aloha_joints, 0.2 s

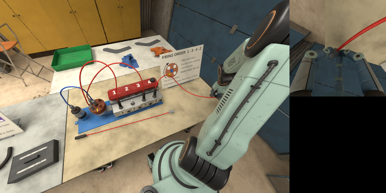R joints 53 26 113 -29 30 -13, 235 -447 130, -13 -34 -93, 97 -26 -4, 12, tips 0 -22 147, 8 8 146, -4 8 143. Torso joints 305. Base. Head -20 55. Camera 38 185 697, 54 -20 -82, -34 -94 0
[0.918, 0.448, 1.967, -0.503, 0.524, -0.236, 0.08, 0.000, -0.022, 0.147, 0.008, 0.008, 0.146, -0.004, 0.008, 0.143, 0.305, 0.000, 0.000, 0.000, -0.348, 0.959]

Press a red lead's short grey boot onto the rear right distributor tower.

[0.933, 0.350, 1.990, -0.269, 0.576, -0.599, 0.00, 0.000, 0.001, 0.136, -0.007, -0.004, 0.135, 0.008, -0.009, 0.130, 0.305, 0.000, 0.000, 0.000, -0.348, 0.959]
